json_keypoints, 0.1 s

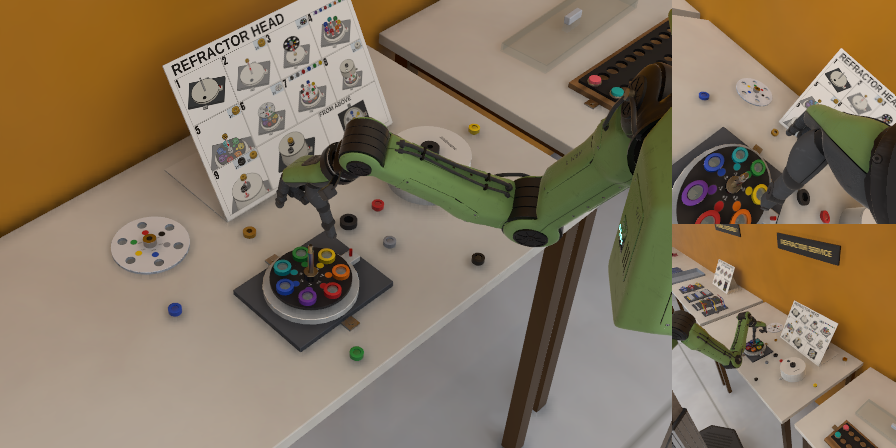R 555 -319 127, 0 0 -100, 84 -54 0, 67, tips 15 -10 124, 15 101 125, 6 44 75, -10 40 66. Base. Camera 379 867 1286, 7 -71 -70, -99 -11 1
{"arm": {"points": [555.0, -319.0, 247.4, 518.9, -295.4, 127.3, 592.0, -342.4, 127.5], "thumb": [15.2, -9.6, 123.7], "index": [15.1, 100.8, 125.3], "middle": [6.0, 43.8, 74.6], "ring": [-10.2, 40.4, 65.8]}, "base": [0.0, 0.0, 0.000]}

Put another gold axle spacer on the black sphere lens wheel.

{"arm": {"points": [562.9, -329.7, 240.8, 536.6, -304.7, 121.1, 593.6, -346.6, 120.7], "thumb": [15.2, 2.8, 123.8], "index": [15.1, 90.1, 124.8], "middle": [6.0, 43.5, 73.8], "ring": [-10.2, 39.9, 65.6]}}
